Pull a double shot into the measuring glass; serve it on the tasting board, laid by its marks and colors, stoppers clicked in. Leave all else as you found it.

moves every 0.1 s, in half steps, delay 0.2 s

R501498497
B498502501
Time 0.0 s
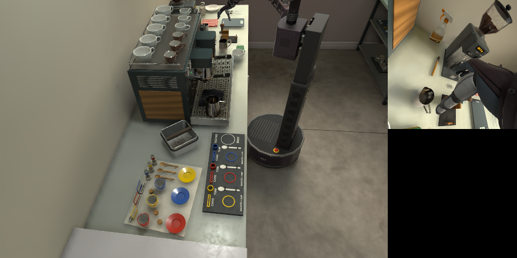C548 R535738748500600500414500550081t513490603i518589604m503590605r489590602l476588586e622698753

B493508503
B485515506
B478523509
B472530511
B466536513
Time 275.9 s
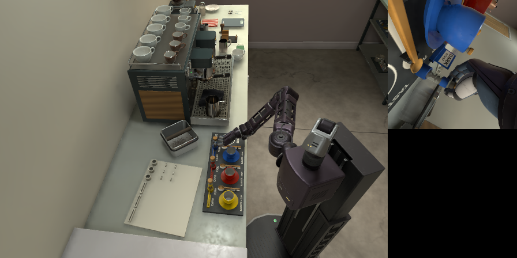C548 R502787485412527538460500408017t512525604i520554605m506554605r491536547l482535543e592722494

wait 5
Rt501507498i500496499m499497499
Rt501500500i500499500m500499500
Rt500498500i500502500m500502500
Rt500496500i500504500m501504500
Rt500490500i500511500m500512500r500500501l500500501
Rt501489500i500511500r501497503l500499504
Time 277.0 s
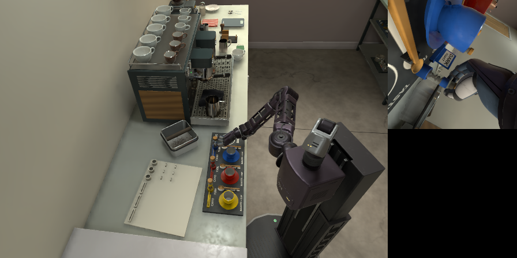C548 R502787485412527538460500408020t512523604i520556605m506555605r491536547l482535543e592722494

Rt501492500i500507500r500498505
Rm500502500r500499503
Rt500499500r500500502l501498503
Rr500500502l501499503
hold
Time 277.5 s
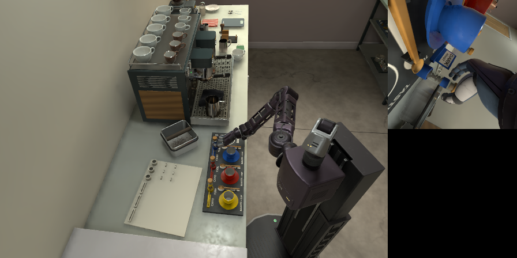C548 R502787485412527538460500408041t513512604i520566605m506566606r492534551l482534547e592722494

Rr500500502
R500486496r500500502l500500501
R502460495e519476492
R515440481r500500502e539462484
R535430459
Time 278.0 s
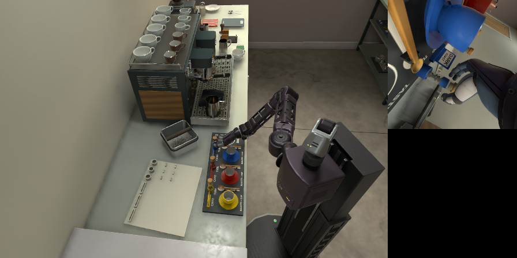C548 R502785485412527538460500408042t513512604i520566605m506566606r492534554l482533550e594720493

R545436449e549442472
R539452454e527442479
R524470469e507458487
R508488485
hold
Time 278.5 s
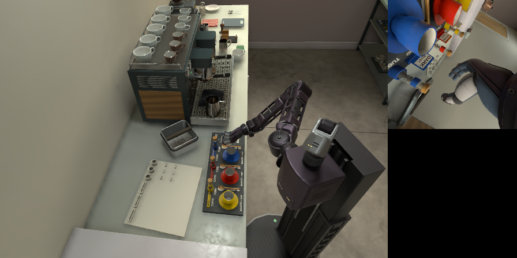C548 R512770475412528538460501408042t513512604i520566605m506566606r492534556l482532550e604707487

R499500498
hold
B499499499
B498494495
B496487490
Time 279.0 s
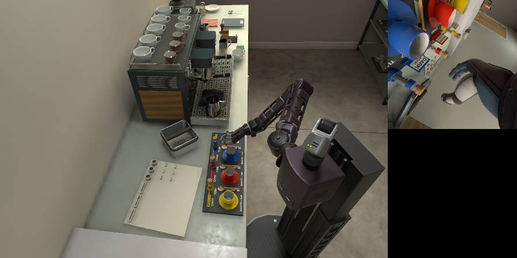C548 R512769475412527538460500408042t513512604i520566605m506566606r492534556l482532550e604706487

B493480484
B490474479
R500500500 B488469474
B485463469
B483458465
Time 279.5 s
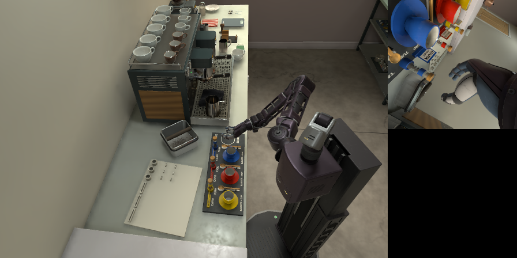C548 R518770490414527543455500411042t513512604i520566605m506566606r492534556l482532550e612706499

B481453461
B480450459
B479447456
B477444453
B476442451
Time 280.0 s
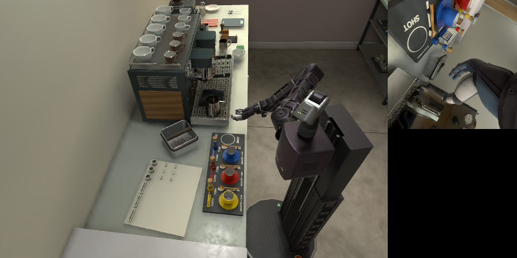C548 R537769526421527555443500418042t513512604i520566605m506566606r492534556l482532550e632706523

B475440450
B476440450
B475439449
B475440450
B476443452
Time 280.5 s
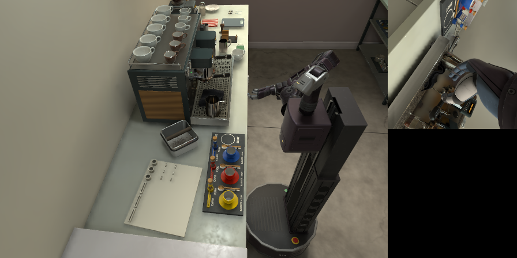C548 R570769569433527569428500430042t513512604i520566605m506566606r492534556l482532550e663706548

B478445454
B479447456
B480451459
B482455462
B484459466
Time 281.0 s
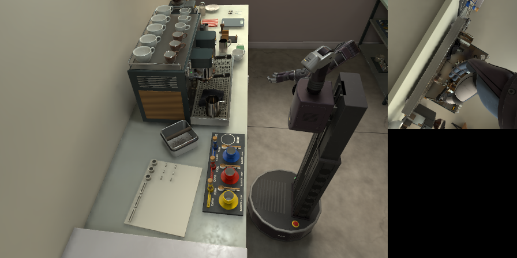C548 R608769604446527580417500444042t513512604i520566605m506566606r492534556l482532550e695706566

B486464470
B488470475
B491477481
B494482485
B496489491
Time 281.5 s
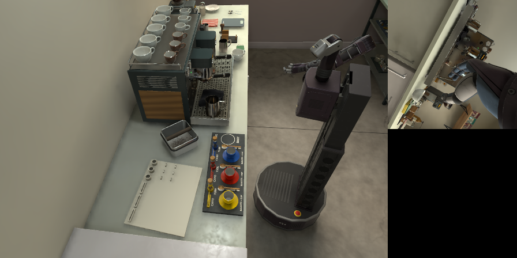C548 R636770622456527585411500454042t513512604i520566605m506566606r492534556l482532550e716706574

B498495496
hold
hold
hold
hold
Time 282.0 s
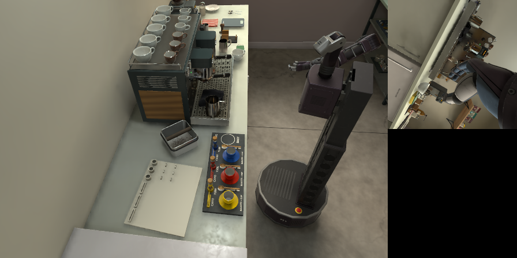C548 R642769625458527586410500456042t513512604i520566605m506566606r492534556l482532550e720706575

hold
Rt500498501i500503501m499501500
Rt500492501i499510501m499506500r500497508l500500502
Rt500484501i498515501m499515501r499508532l501500519
Rt500481499i498519499m499520500r497535545l498517538
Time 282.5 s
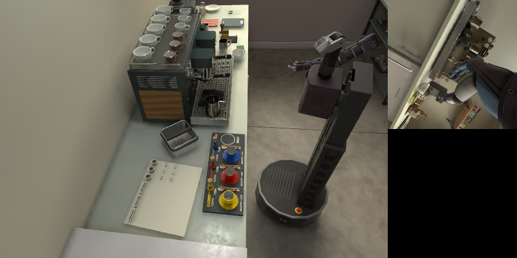C548 R642769625458527586410500456044t512511605i520568606m505567606r492533556l482532550e720706575

Rt500485498m498517499r498551537l493546536
Ri499507498m499510499r499545516l493550519
Rr500523502l496539499
Rr500513498l501515495
Rr500508499l501507496
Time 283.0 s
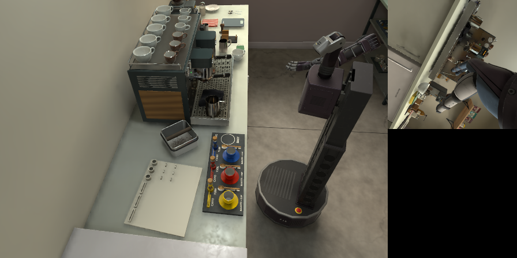C548 R642769625458527586410500456081t512490603i518588604m503589605r489580604l476576591e720706575

R494498501l500504498
R487494509496500502500
R476490519492500506500e484490534
R461486530485498510500e472484553
R443482537480498513500e464488564
